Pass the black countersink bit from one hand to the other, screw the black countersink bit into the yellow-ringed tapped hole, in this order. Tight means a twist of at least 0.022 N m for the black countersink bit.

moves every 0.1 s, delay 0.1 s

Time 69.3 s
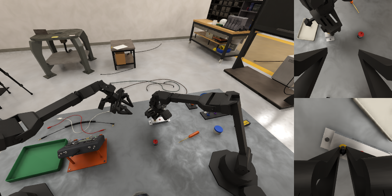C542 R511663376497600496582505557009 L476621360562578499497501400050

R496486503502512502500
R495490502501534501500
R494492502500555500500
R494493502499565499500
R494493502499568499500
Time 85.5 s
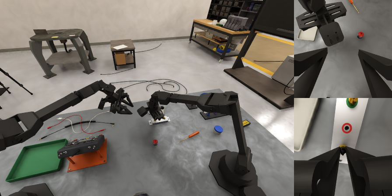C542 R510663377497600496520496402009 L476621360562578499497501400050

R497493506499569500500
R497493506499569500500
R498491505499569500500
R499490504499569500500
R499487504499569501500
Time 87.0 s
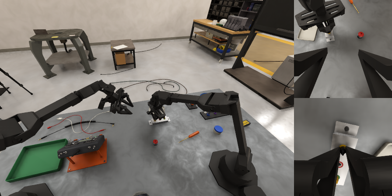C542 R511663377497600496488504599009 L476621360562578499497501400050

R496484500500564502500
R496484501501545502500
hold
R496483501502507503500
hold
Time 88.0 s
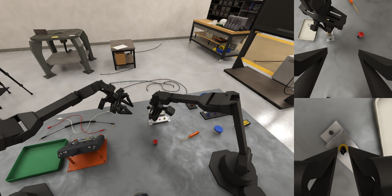C542 R511663376497600496546505588018 L476621360562578499497501400050

R496488504503477504500
R497492505503454504500
R497493506504437504500
R497493506504432504500
R497494506504432504500
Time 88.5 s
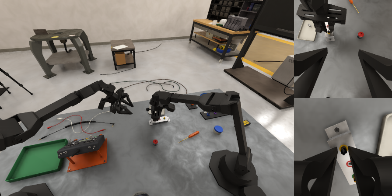C542 R511663377496600496494504600018 L476621360562578499497501400050

R497494505504432504500
R496494505504432504500
R496493505504431504500
R495493504504431504500
R494493503504431504500
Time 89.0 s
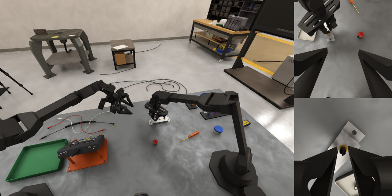C542 R510663377497600495407498536018 L476621360562578499497501400050

R494493502505431504500
R495493502505431504500
R494493501505430504500
R495493502504434504500
R495493502503454503500
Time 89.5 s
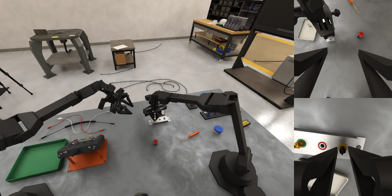C542 R510663377497600496416495446018 L476621360562578499497501400050

R495493502503476502500
hold
hold
R496494502501499502482
hold
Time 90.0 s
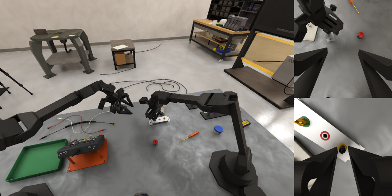C542 R509663377497600496436495423018 L476621360562578499497501400050

hold
hold
R497492502501511501500
R498490503500532501500
R499488503500551501500
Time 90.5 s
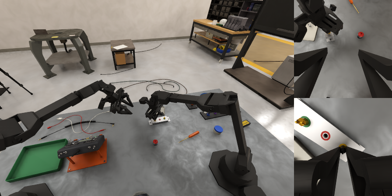C542 R510663377497600496431495427009 L476621360562578499497501400050

R499485503499560501500
R499484503499561502500
R499484503499561502500
R499484502500561501500
R499484502500561501500
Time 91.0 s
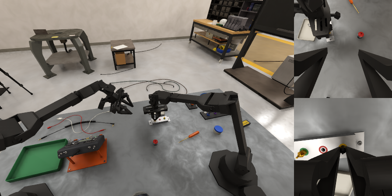C542 R510663378496600496400497507009 L476621360562578499497501400050

R499484502500556501500
R498484502500545502500
R497484502501536502500
R497484502501531502500
R496484501501530502500
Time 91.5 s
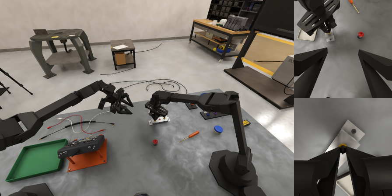C542 R511663378497600496430501571009 L476621360562578499497501400050

R496484501501530502500
R496484500501530502500
R495484500502530503500
R495484500502530503500
R495484500501530502500
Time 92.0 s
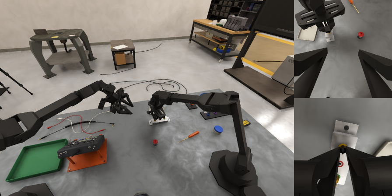C542 R511663377496600496472503596009 L476621360562578499497501400050

R495484500501525502500
hold
R496484501502507503500
hold
hold
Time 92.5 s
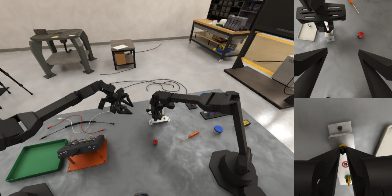C542 R511663377497600496493504600009 L476621360562578499497501400050

R496484501502509502500
R496484501502518502500
R496484501501526502500
R496484501501527502500
R496484501502520502500
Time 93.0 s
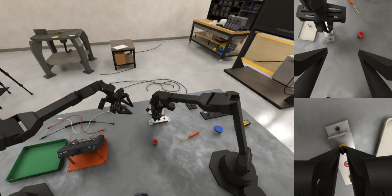C542 R511663377497600496514505599009 L476621360562578499497501400050

hold
hold
R497484502503501503510
hold
hold
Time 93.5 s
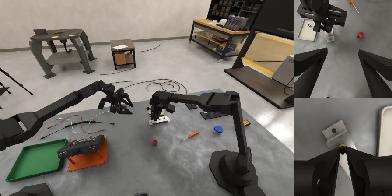C542 R511663377497600496527505596015 L476621360562578499497501400050

R496484502
R496482502
R495472503503499503500
R495461503504497504500
R498451500508494507500
R503447496513491510531
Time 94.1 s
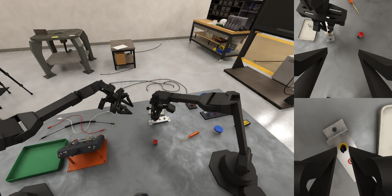C542 R511660376497600496526505596019 L476621360562578499497501400050

R510450491517488513500
R513456488520486514500
R515460487522485515500
R514462487523484516500
R514463487523484516500
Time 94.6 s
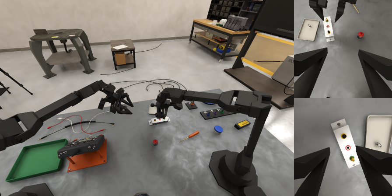C542 R517645372479596518507483598050 L476621360562578499497501400050

R514464488523485516500
R513467490520487515500
R511471492517489513500
R509476495513492510500
R507481497509496508500
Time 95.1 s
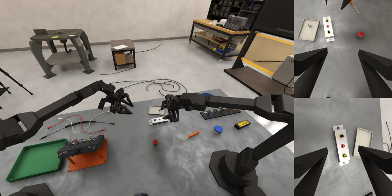C542 R521636368460585534494461592050 L476621360562578499497501400050

R504485499506498506500
R502488500504499504500
hold
hold
hold
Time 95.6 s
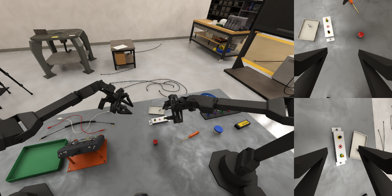C542 R523635367455582536493456590050 L476621360562578499497501400050

hold
hold
hold
hold
hold
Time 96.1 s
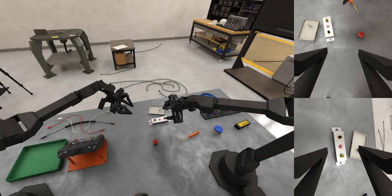C542 R523635367455582536493456590050 L476621360562578499497501400050

hold
hold
hold
hold
hold
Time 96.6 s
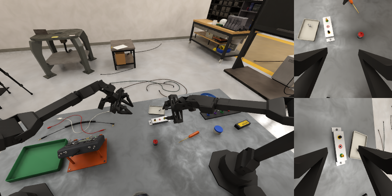C542 R523635367455582536493456590050 L476621360562578499497501400050

done
